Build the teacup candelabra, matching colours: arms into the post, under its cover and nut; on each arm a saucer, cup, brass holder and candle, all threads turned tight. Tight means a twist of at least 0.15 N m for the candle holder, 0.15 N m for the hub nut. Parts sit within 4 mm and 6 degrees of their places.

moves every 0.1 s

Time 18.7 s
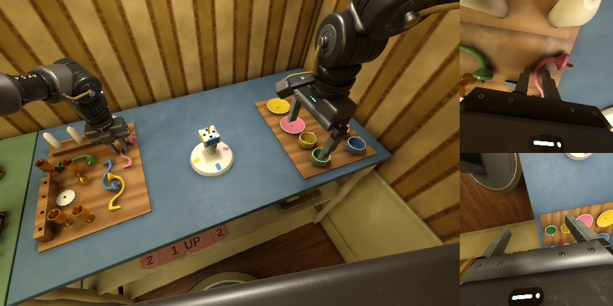C553 R543592329500600500462500593110e601504320 L403650364500600500595500530026e391551311

hold
hold
L500499500500500500474
hold
hold
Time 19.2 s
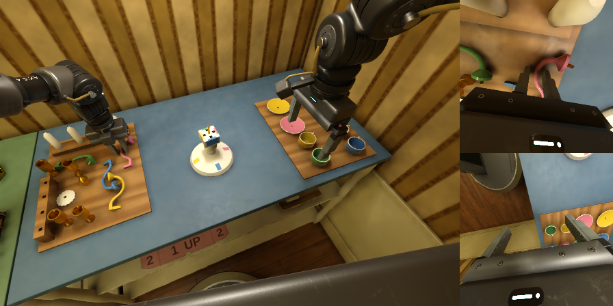C553 R543592329500600500462500593110e601505320 L403651364500600500595500530023e391552311

hold
hold
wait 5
L500499499
hold
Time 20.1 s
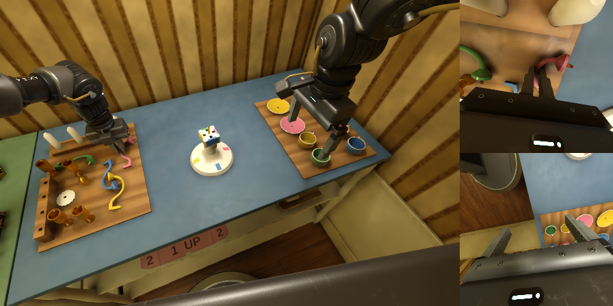C553 R543592329500600500462500593110e601505320 L403651364500600500595500530011e391551311

hold
hold
R485494505499512505500 L501484500
R469488510497525509460 L505469500500500499500
